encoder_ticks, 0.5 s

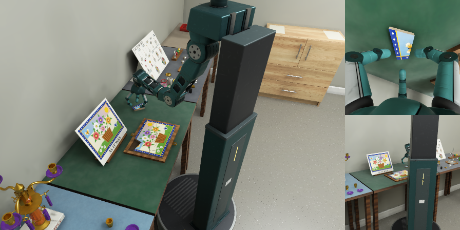R joints -4 20 82 -19 -72 -129, 554 29 38, 5 20 -98, -74 67 10, 59, tips 0 -38 144, 33 19 144, -33 19 143. Torso joints 675. Base. Camera -512 751 952, 56 -55 -62, -69 -72 2
2001,2274,2986,1832,1225,585,59,0,-38,144,33,19,144,-33,19,143,675,0,0,2048

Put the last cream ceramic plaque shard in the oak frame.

2001,2272,2971,1831,1239,590,58,0,-38,144,33,19,143,-33,19,143,675,0,0,2048
